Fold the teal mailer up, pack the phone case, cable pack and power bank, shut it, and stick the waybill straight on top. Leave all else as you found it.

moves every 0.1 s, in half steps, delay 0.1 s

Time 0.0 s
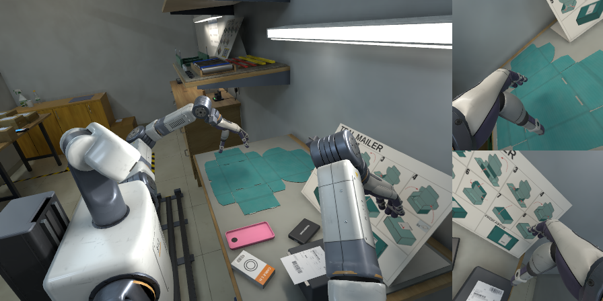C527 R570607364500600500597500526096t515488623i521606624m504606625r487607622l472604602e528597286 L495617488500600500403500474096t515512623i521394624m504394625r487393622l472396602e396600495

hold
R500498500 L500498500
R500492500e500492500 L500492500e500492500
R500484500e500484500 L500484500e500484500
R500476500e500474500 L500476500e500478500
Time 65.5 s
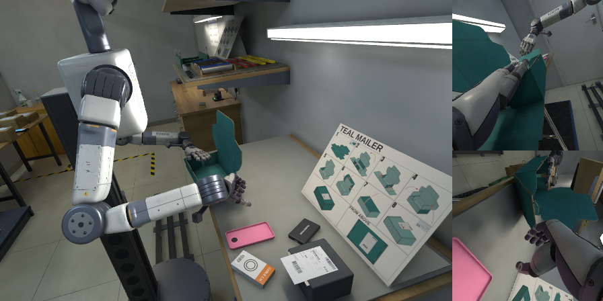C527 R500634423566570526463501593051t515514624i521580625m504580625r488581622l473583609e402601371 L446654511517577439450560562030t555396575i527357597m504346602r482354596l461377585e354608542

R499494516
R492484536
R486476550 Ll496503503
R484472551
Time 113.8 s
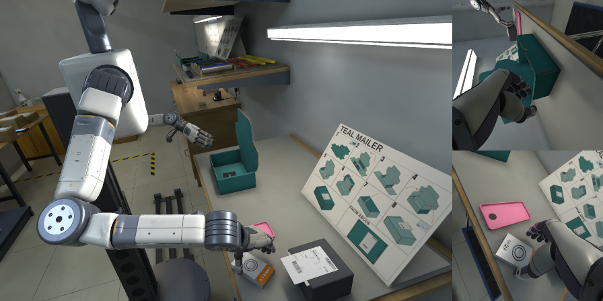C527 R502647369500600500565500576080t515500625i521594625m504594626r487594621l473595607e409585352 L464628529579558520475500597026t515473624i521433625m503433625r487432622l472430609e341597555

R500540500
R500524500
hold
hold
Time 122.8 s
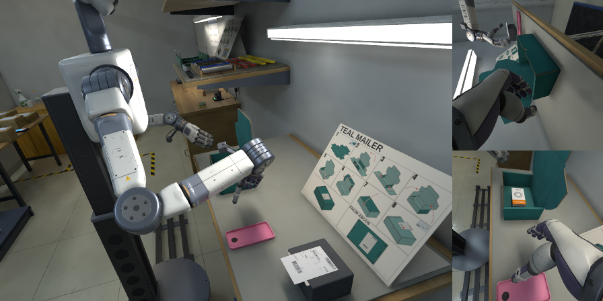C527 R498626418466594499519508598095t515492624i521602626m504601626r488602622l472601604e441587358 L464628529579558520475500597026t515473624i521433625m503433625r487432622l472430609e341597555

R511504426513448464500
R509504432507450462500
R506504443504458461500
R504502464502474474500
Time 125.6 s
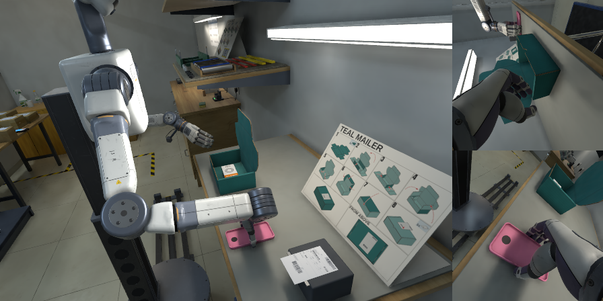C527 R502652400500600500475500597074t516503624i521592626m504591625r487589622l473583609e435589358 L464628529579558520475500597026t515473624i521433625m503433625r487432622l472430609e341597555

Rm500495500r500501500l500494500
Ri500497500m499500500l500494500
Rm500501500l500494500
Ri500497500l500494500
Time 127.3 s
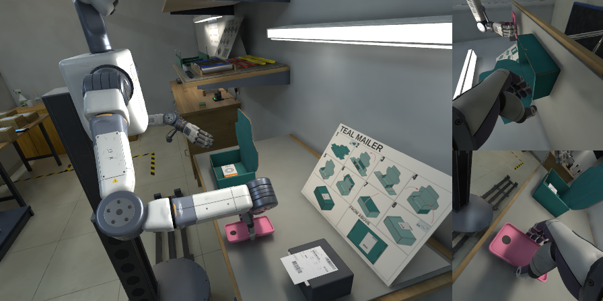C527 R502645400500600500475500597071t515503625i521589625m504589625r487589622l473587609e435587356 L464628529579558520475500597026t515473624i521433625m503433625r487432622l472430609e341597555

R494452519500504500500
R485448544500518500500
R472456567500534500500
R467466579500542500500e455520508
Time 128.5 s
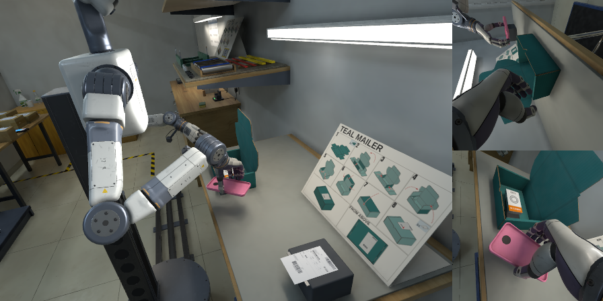C527 R487626440500600499548501588071t515503625i521589625m504589625r487589622l473587609e417602370 L464628529579558520475500597026t515473624i521433625m503433625r487432622l472430609e341597555

R500498581502546499500e492554600
R506500583500544500500e492550608
R506502583500544500500
R506502583499546498500e496532608
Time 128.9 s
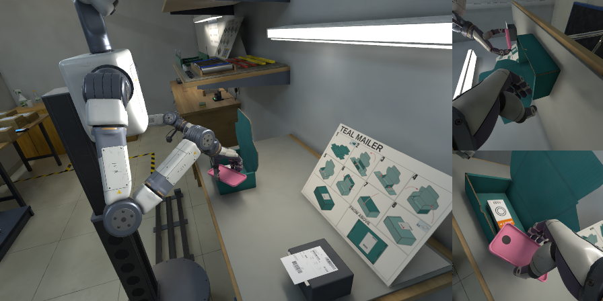C527 R486626458499600500574501567071t515503625i521589625m504589625r487589622l473587609e415612393 L464628529579558521475500597026t515473624i521433625m503433625r487432622l472430609e341597555

R505504581499546498500e513520588
R507502582500546500500e530512574
R506506580500544500500e542506566
R508522579499540498500e550502551
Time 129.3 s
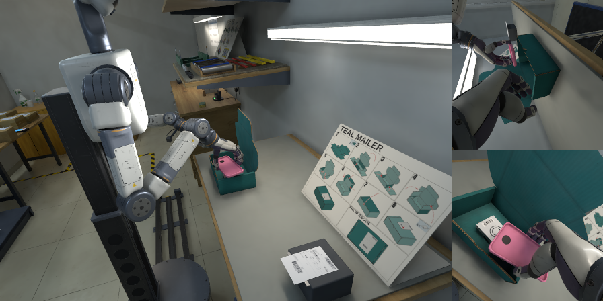C527 R487626475499600500592501539071t515503625i521589625m504589625r487589622l473587609e420615410 L464628529579558521475500597026t515473624i521433625m503433625r487432622l472430609e341597555

R506542571499532498500e554496530
R504558550500518500500e552492500
R502564526e545492474
R502558508e537492467
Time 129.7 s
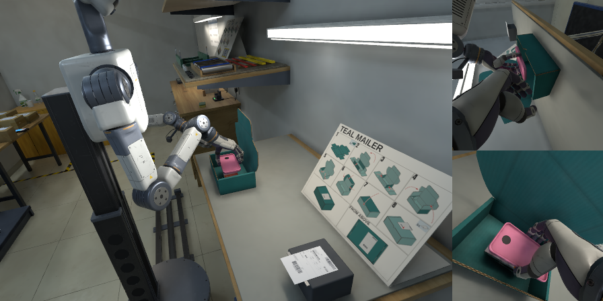C527 R488634488500600499598500522071t515503625i521589625m504589625r487589622l473587609e428615413 L464628529579558520475500597026t515473624i521433625m503433625r487432622l472430609e341597555

R502544499t499507500i500496500m500497500e530492471 L503496496501500497500t500506500i500493500m501494500r500494500l501494500
R499524498t500502500i500499500m500499500e517494482 L512478484502502492500t500518500i500481500m501483500r500484500l500482500
R500504500t500499500i500501500m500501500r500501500l500501500 L523458472503502485500t500518500i500482500m500483500l500482500
R500480500t500497500i500503500m500503500r500504500l500502500 L532442463504504482500m500488500r500488500e522526465
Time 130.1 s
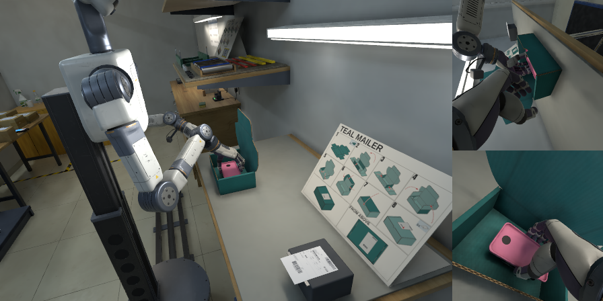C527 R489643489499600500598501522072t515503625i521589625m504589625r487589622l473587609e435613408 L465626528580556520475500597040t515480624i521425625m504425625r487425622l472422610e342597554

R499462498501500502500t500502500i500499500m500499500r500495500l500499500 L538436460505504479500e529530462
R495444498499494512500t500508500i500495500m500497500r500496500l500501500 L541430462505504479500e537532467
R492438493499486523500t500512500i500493500m500496499r500497500e542490507 L544428468505502479500
R491442475507472526500t500503500i500498500m500497500e542484469 L546428476504502482500
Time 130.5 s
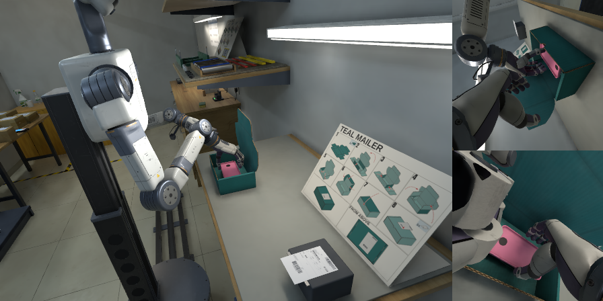C527 R487634488494600500597506524067t515506625i521588625m504588625r487587622l473588609e439612409 L474610519589541520478500598064t515493624i521414625m504414625r487413622l472411609e350605545

R493452456518460525500t500502500i500498500m500498500 L548426484504502482500
R495464444527456522500t500497500i500501500m500500501 L549424490504502482500
R498476440531456520500 L549424494503500485500
R500482441532458517500 L548426497503500485500e578522490
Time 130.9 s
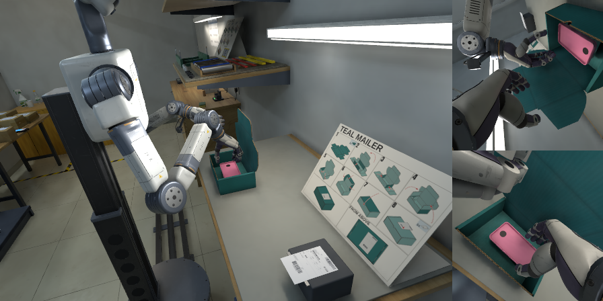C527 R486626481478597507586516548062t515509625i521585625m504586625r487587622l473589609e443609397 L483596516593530520479500598064t515493624i521414625m504414625r487413622l472411609e360610543

R502484444533460516500 L549428499503500485500e580518489
R503486446532460513500 L543436500502500487500e576512494
R506488447531460506500 L536446499502500490500e564508498
R509490452529462498500 L521468500e538504498
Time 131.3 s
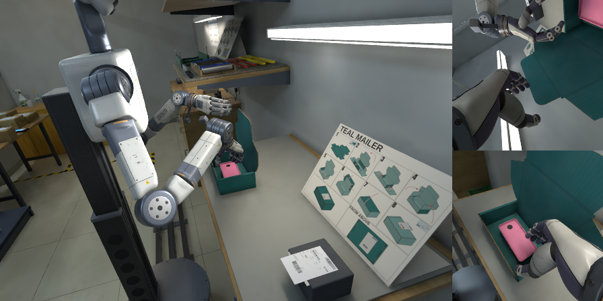C527 R486622468463591521563508577064t515507625i521586625m504587626r487587622l473589609e441600375 L494580516596520521479500598064t515493624i521414625m504414625r487413622l472411609e380614542

R510492459525464491500 L507490501501500497500
R512492462521464484500
R512496467517466480500
R514498470515466474500
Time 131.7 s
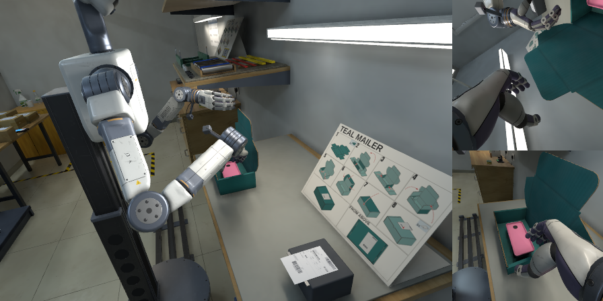C527 R488620460464590526540490591064t515507625i521586625m504587626r487587622l473589609e441596368 L496577516596517521479500598064t515493624i521414625m504414625r487413622l472411609e382614542

R515498472515468469500
R514498470513472466500
R514498470514472463500
R512498471514472459500
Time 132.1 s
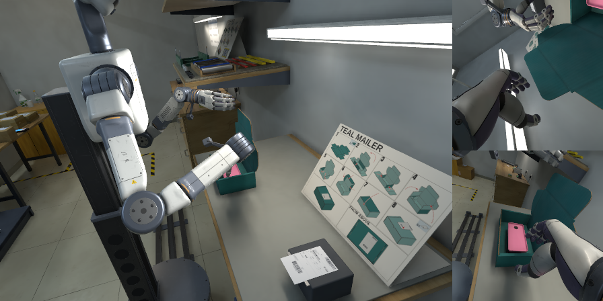C527 R492619454479593530515473595064t515507625i521586625m504587626r487587622l473589609e439594365 L496577516596518521479500598064t515493624i521414625m504414625r487413622l472411609e382614542

R512498471515474456500
R511500469513476452500e469502489
R513500468512478450500
R511500469510478447500
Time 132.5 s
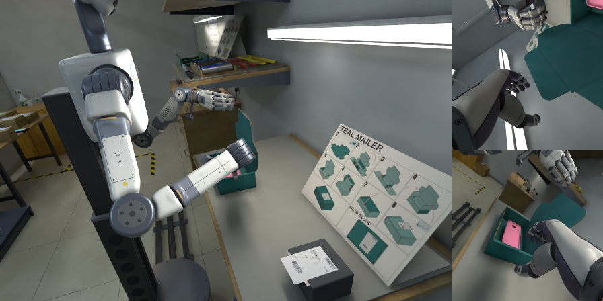C527 R495619448504593538486463592064t515507625i521586625m504587626r487587622l473589609e433593362 L496577516596518521479500598064t515493624i521414625m504414625r487413622l472411609e382614542

R512500471509478445500
R510502472508478442500
R512504471505480441500
R511504469503482437500
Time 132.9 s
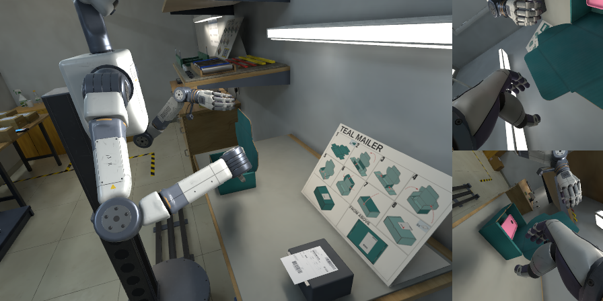C527 R499619442534582546458469585064t515507625i521586625m504587626r487587622l473589609e425594360 L496577516596517521479500598064t515493624i521414625m504414625r487413622l472411609e382614542

R512502471500482436500
R512504471498482436500
R513504473498484440500
R509504482498490462500 L500500500
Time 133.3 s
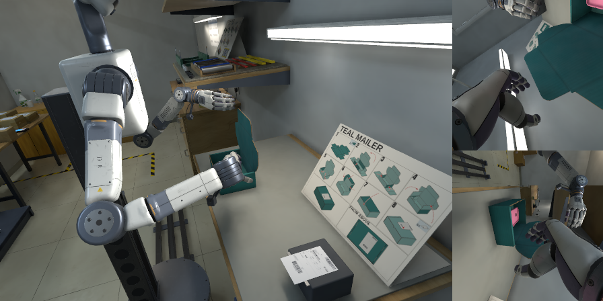C527 R502619436560560553438493578064t515507625i521586625m504587626r487587622l473589609e416595361 L496577516596517521479500598064t515493624i521414625m504414625r487413622l472411609e382614542

hold
hold
hold
L529498496500500496500e523496522
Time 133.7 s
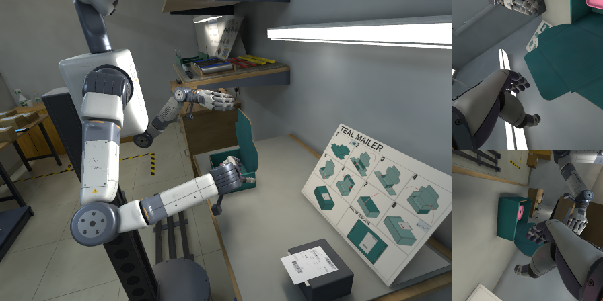C527 R503619434565553554436500577064t515507625i521586625m504587626r487587622l473589609e415595361 L496577516596517521479500598064t515493624i521414625m504414625r487413622l472411609e382614542

L559496491502500490500e548494527
L585496489503500485500e566496513
L591498488504500482500e569494511
L566510488504500486500e542490523
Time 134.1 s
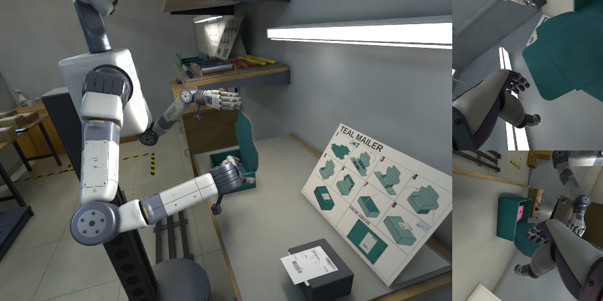C527 R503619434565553554436500577064t515507625i521586625m504587626r487587622l473589609e415595361 L509576514597509521479500598064t515493624i521414625m504414625r487413622l472411609e394613545

R499498498499500498500 L526522489502500492500e506494520
L488522490500500496500
L466518491
R500500500 L460512492
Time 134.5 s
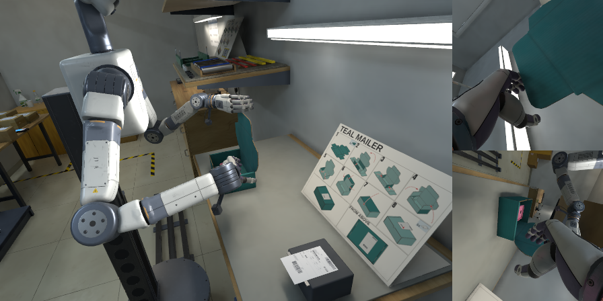C527 R503619434565553554436501577064t515507625i521586625m504587626r487587622l473589609e415595361 L513579512598504522478500598064t515493624i521414625m504414625r487413622l472411609e392613547

L460512492i501500500
L462516493
L464522492
L467528493
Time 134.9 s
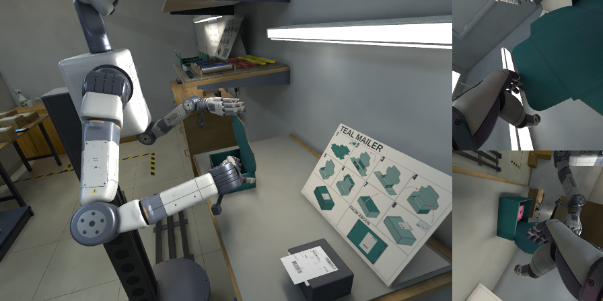C527 R503619434565553554436501577064t515507625i521586625m504587626r487587622l473589609e415595361 L504581510598503521479501598064t515493624i519414625m504414625r487413622l472411609e383613547

L469536494
L475544495i503499501
L482552496i506500501
L489560497e461494498
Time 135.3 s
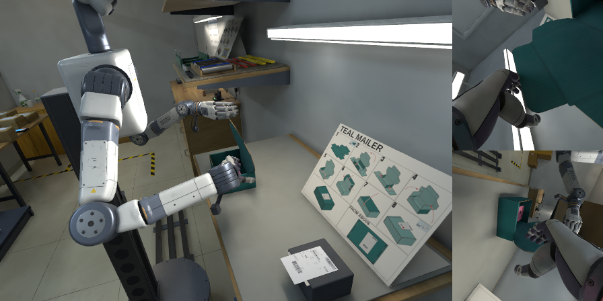C527 R503618434566553554436501577064t515507625i521586625m504587626r487587622l473589609e415595361 L497585508598504521479504598065t515493624i516412625m504413625r487413622l472411609e374612547

L494558497i507501500
L492546489i504501500
L489540483i503501500
L491540482
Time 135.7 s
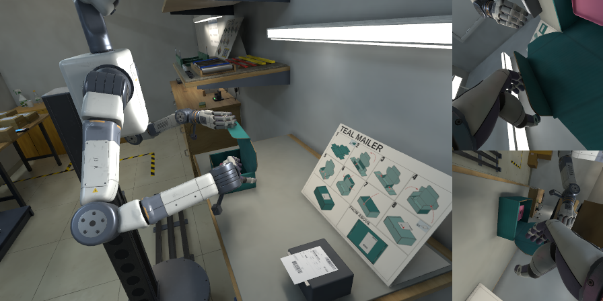C527 R503619434565553554436501577064t515507625i521586625m504587626r487587622l473589609e415595361 L495595507598504521479501598064t515493624i523414626m504413625r487413622l472411609e368611547

L493536488505500504500i501499500
L479516491514498522500i501497500
L461494496522496542500i502495500
L451484515526496549500i502494500
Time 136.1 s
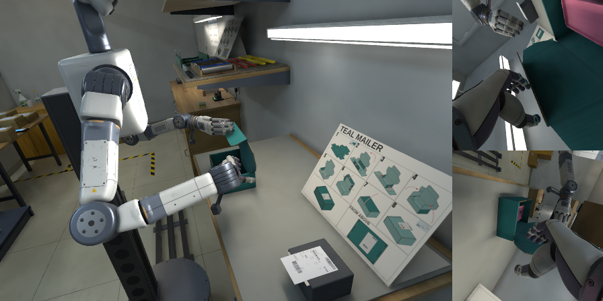C527 R503618434565553554436501577064t515507625i521586625m504587626r487587622l473589609e415595361 L492599505597508521479497598062t515493624i521418626m504413625r487413622l472411609e366611544

R499500503 L452488537526496549500i502495500e537508510
R495500525 L464508564521498548500e550500560
R493500551 L475530581514502547500e549490580
R489500569 L480540574506508546500i502501500e543484577
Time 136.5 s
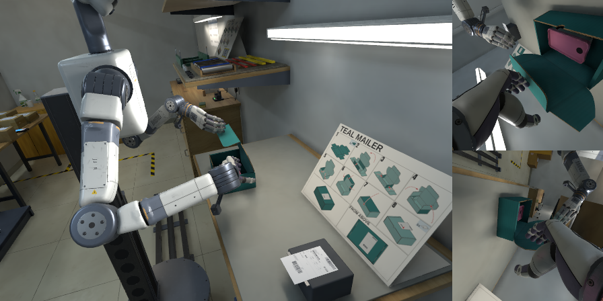C527 R502619437565553554436501577064t515507625i521586625m504587626r487587622l473589609e416596362 L481598513588539527483472595066t515493624i521410625m504413625r487413622l472411609e373612548

R487500575 L482540552501512545500i502502500e540486563
R489500565 L495536532495514537500i502503500e536486547
R490500550 L508532523489514526500i500502500e529488537
R493500529 L512530523482516514500i498501500e509488529
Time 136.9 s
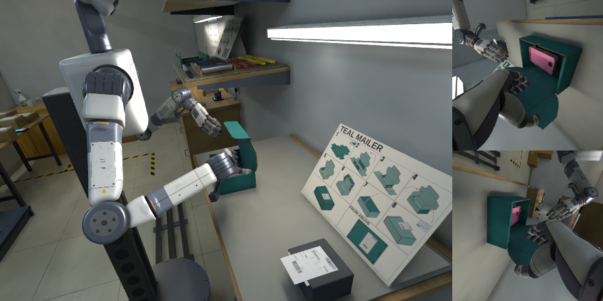C527 R500619450565553554436501577064t515507625i521586625m504587626r487587622l473589609e417599366 L478606522577560520499470595065t515493624i523412625m504413625r487413622l472411609e378610557

L512530523478518505500
L510532524475520495500
L510534524473522487500
L509534525472524481500e471494504
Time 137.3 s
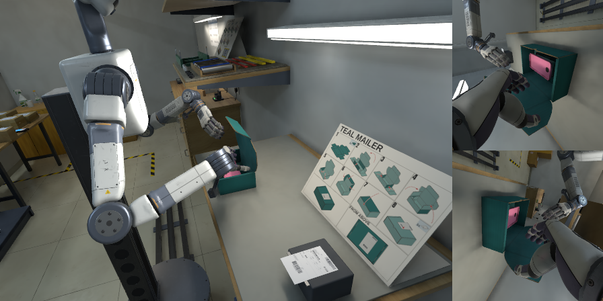C527 R499619454565553554436501577064t515507625i521586625m504587626r487587622l473589609e418600368 L481613526575566500513485598065t515493624i521413625m504413625r487413622l472411609e377607562

L510532524473524478500
L507520514483514484500
L503508505
hold
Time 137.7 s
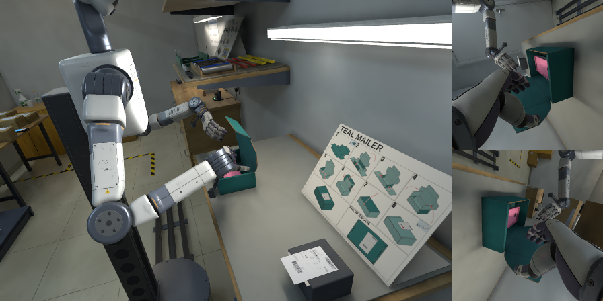C527 R499619454565553554436501577064t515507625i521586625m504587626r487587622l473589609e418600368 L483619530581554478527500596065t515493624i521413625m504413625r487413622l472411609e373606563

L499500498500500500500
hold
R503500501 L503500501
R515500503 L515500503
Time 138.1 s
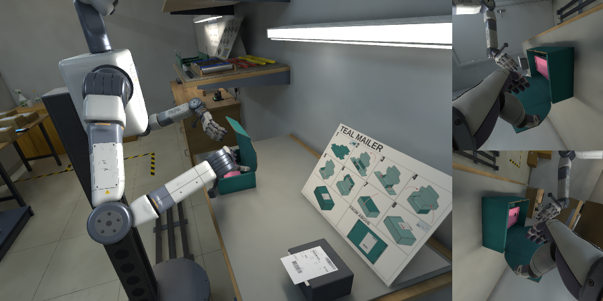C527 R500619454565553554436501577064t515507625i521586625m504587626r487587622l473589609e418600368 L483619530582553477527500596065t515493624i521413625m504413625r487413622l472411609e373606563

R528500506 L528500506502500499500
R539500509501500497500 L540500508501502497500
R547502511500500496500 L548500509501502497500
R545502517 L548502504501500497500
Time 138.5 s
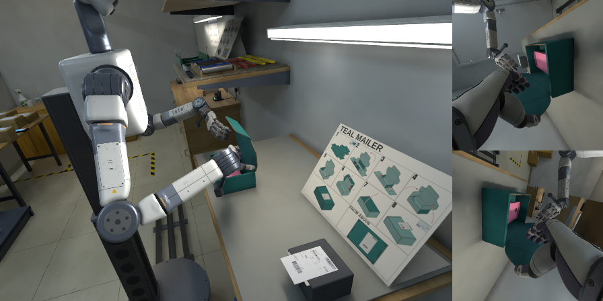C527 R507619455566552554436502577064t515507625i521586625m504587626r487587622l473589609e424602371 L490619531582552477527499596065t515493624i521413625m504413625r487413622l472411609e381607563

R538500521499500498500 L545500499
R526498523 L534500491502500499500
R516498521t500504500i500495500m500495500r500495500l500494500 L524500485502498499500t500495500i500505500m500505500r500504500l500503500
R505500518502508499500 L513500486500492500500
